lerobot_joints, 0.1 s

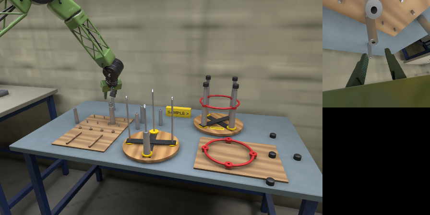R joints -17 49 99 57 44 -131, 833 378 144, -10 58 -81, -98 -18 0, 45. Torso joints 655. Base. Camera 739 -944 584, 28 88 -37, 95 -31 -2
{"j1.pos": -16.6, "j2.pos": 48.8, "j3.pos": 99.2, "j4.pos": 57.4, "j5.pos": 43.7, "j6.pos": -130.7, "grip.pos": 43, "t1.pos": 655.0, "forward.pos": 0.0, "left.pos": 0.0, "turn_left.pos": 0.0}

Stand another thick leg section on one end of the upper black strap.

{"j1.pos": -16.5, "j2.pos": 50.4, "j3.pos": 99.3, "j4.pos": 58.9, "j5.pos": 43.1, "j6.pos": -132.8, "grip.pos": 43, "t1.pos": 654.8, "forward.pos": -0.2, "left.pos": 0.0, "turn_left.pos": 0.0}
